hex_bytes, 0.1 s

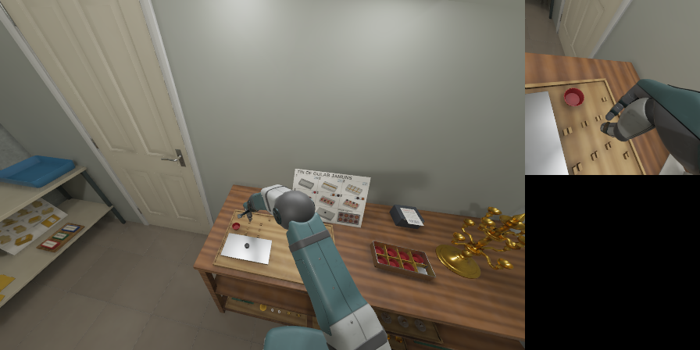R -72 789 606, 4 99 -10, -38 11 92, 0, tips 15 36 124, 16 58 126, 6 44 74. Base. Camera 890, 0 63 78, 100 0 0

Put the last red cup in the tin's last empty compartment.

8C18A78318087EB7A8FF7800800800800800800800800800800800800
